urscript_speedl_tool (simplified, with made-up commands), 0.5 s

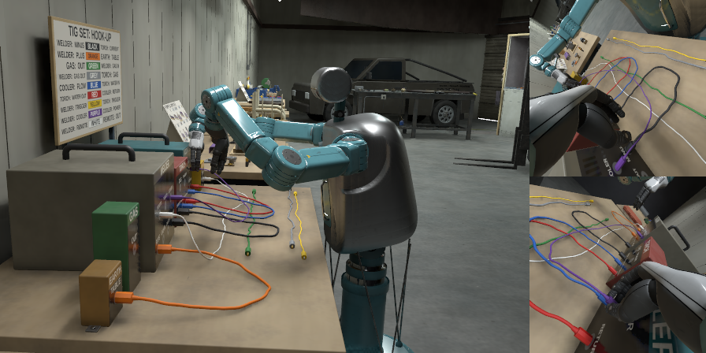R -253 386 1946, -6 100 1, -4 0 -100, 9, tips 16 33 124, 24 57 125, 7 57 125. L -139 303 1504, -19 97 -18, -12 -21 -97, 26, tips 15 -26 125, 23 -68 125, 6 -68 125. Base. Camera 1324, 1 21 98, 100 -3 0

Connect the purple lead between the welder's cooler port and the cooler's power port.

right: speedl(in_tool([-0.008, -0.001, 0.001, 0.00, 0.00, 0.00]), a=5)
right: rq_move(255)
right: set_thumb([-0.001, -0.019, 0.008])
right: set_index([0.001, 0.007, 0.004])
right: set_middle([0.000, 0.009, 0.005])
left: speedl(in_tool([0.000, 0.000, 0.000, 0.00, 0.00, 0.00]), a=5)
left: rq_move(184)
left: set_thumb([0.000, 0.000, 0.000])
left: set_index([0.000, 0.000, 0.000])
left: set_middle([0.000, 0.000, 0.000])
set_base([0.000, 0.000, 0.000])
